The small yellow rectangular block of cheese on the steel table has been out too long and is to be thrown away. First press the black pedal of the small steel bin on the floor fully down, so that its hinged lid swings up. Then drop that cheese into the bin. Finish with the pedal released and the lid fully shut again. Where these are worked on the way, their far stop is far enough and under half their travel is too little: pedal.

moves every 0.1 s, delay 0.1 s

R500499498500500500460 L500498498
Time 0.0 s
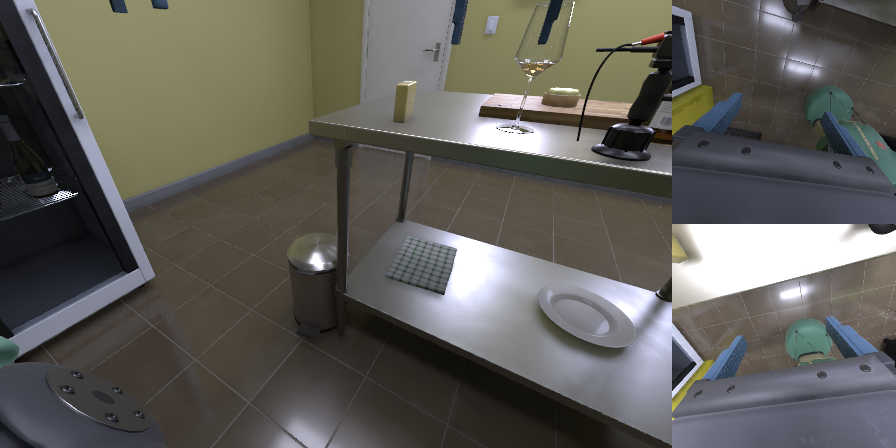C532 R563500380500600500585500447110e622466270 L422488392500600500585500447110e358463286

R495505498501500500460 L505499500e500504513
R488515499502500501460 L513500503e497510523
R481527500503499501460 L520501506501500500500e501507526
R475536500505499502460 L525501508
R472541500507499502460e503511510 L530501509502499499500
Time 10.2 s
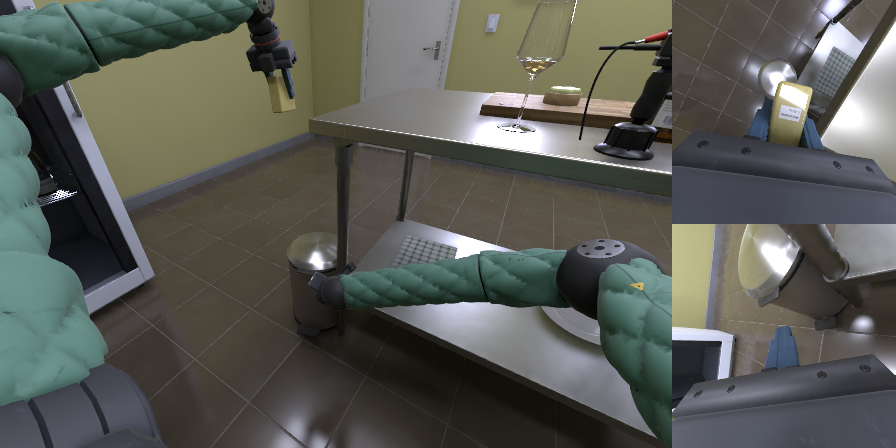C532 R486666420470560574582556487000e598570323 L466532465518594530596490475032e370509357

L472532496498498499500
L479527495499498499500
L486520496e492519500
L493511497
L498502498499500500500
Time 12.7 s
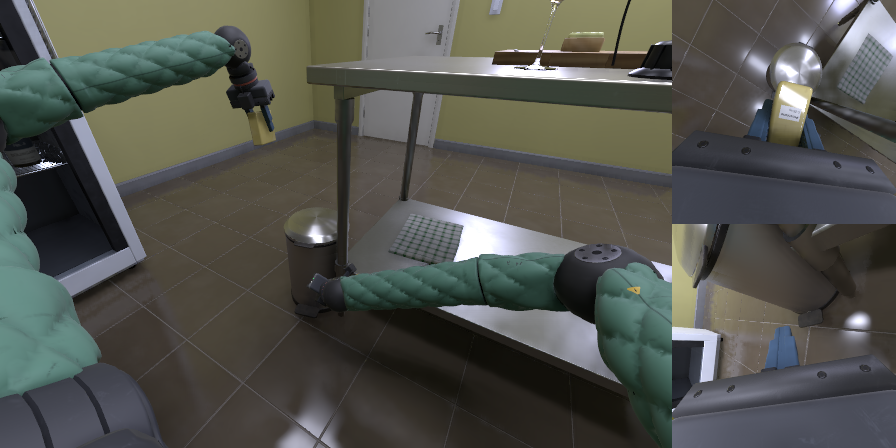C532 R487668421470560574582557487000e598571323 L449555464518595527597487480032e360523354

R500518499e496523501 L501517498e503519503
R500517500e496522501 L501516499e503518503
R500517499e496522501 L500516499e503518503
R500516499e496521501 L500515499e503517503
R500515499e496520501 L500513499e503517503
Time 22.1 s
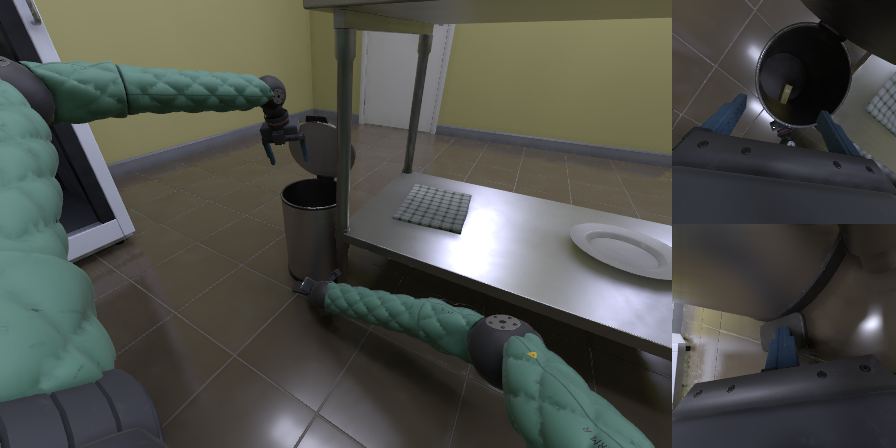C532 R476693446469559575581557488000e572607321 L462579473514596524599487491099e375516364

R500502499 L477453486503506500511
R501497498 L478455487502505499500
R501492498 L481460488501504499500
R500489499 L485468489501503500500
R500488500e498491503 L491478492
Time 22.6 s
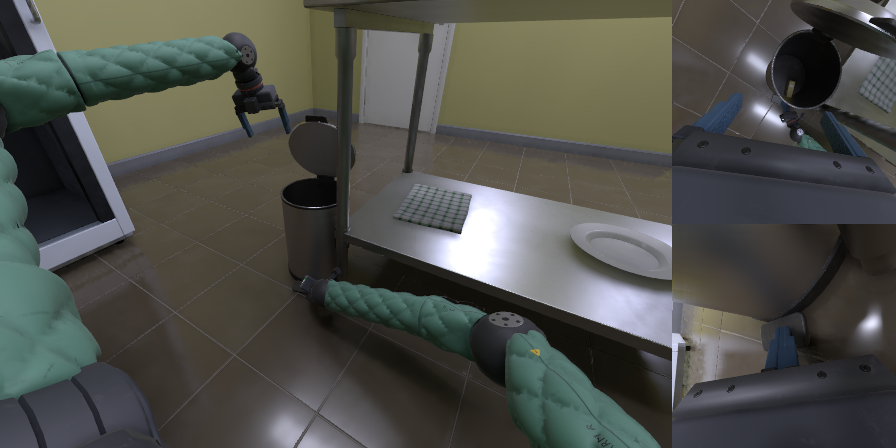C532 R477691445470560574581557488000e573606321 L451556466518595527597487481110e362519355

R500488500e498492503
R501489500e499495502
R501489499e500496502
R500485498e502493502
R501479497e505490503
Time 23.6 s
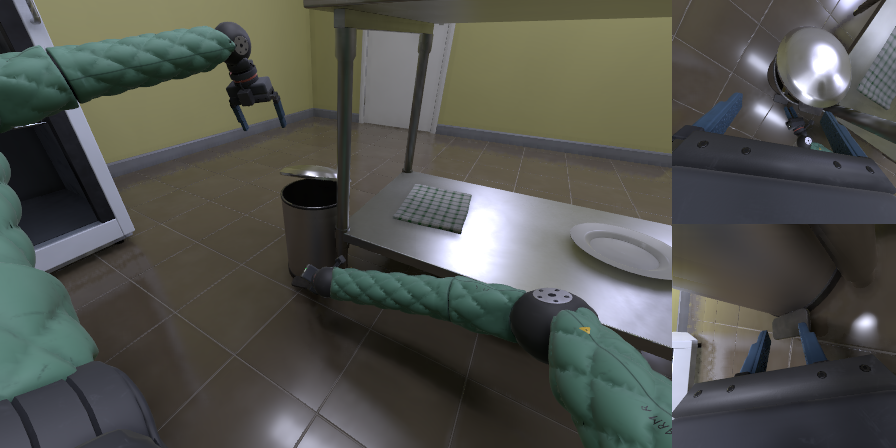C532 R480672436470560574582556487050e587593323 L449553465518595527597487480110e361519353

R515481463500500500540e534495490
R513483466500500500530e529495491
R510485473e524497491
R507490481e515499494
R504495491e506501497 L500498499
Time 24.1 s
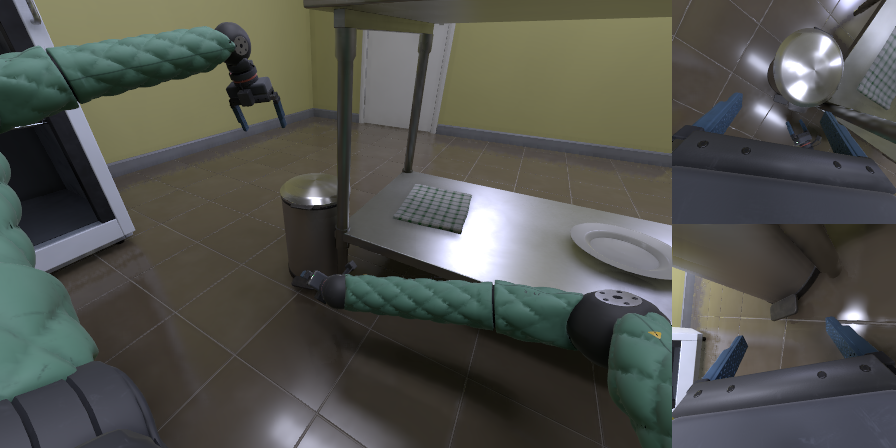C532 R488664419470560574582556487110e606589318 L449553465518595527597487480110e360519353

Re499502500
hold
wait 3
R500498500 L500498499
R500497500
hold
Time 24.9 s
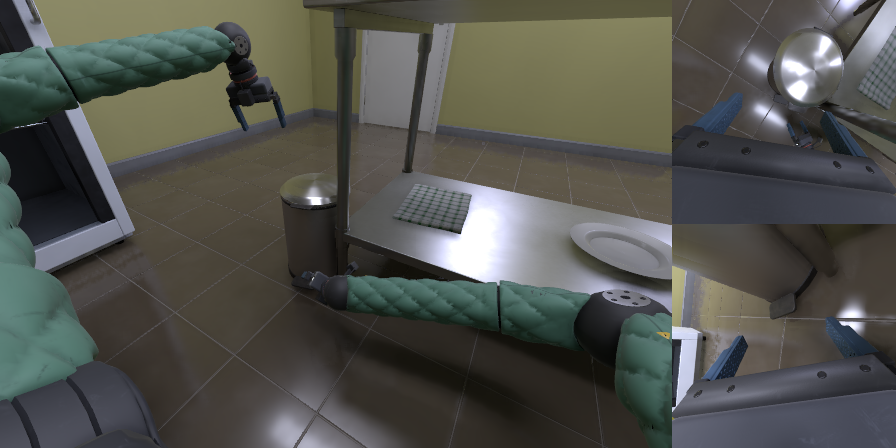C532 R488663417470560574582556487110e608589317 L449553465518595527597487480110e360519353

R500498499
hold
hold
hold
hold
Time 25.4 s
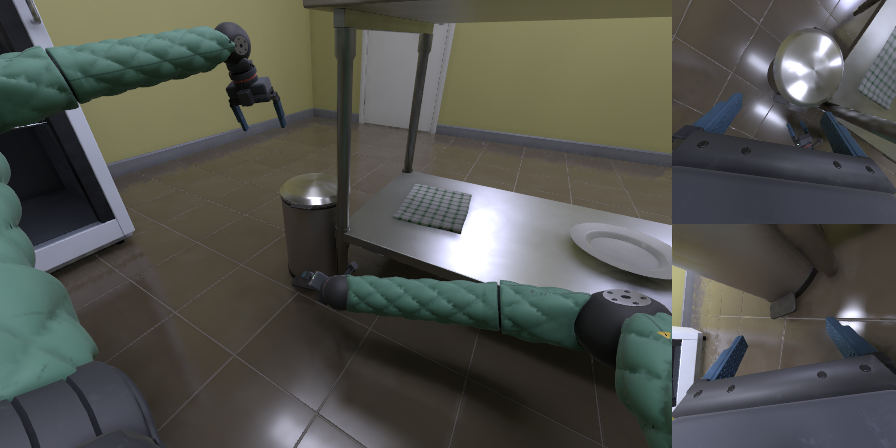C532 R488663417470560574582556487110e608589317 L449553465518595527597487480110e360519353

hold
hold
hold
hold
hold
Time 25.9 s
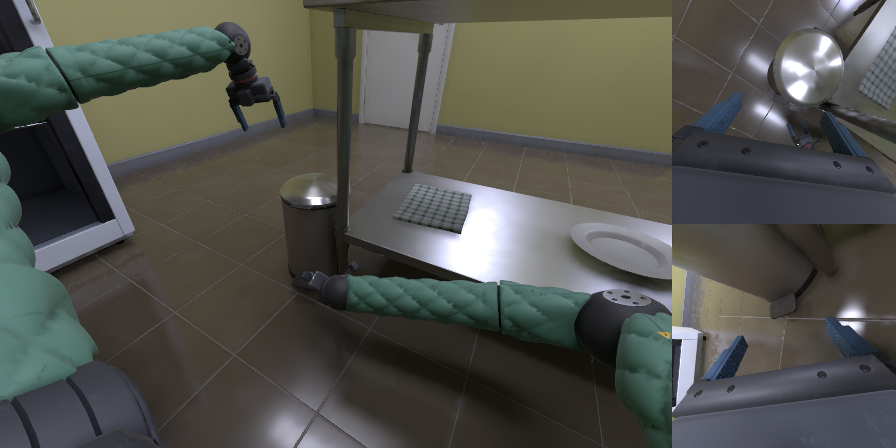C532 R488663417470560574582556487110e608589317 L449553465518595527597487480110e360519353

done
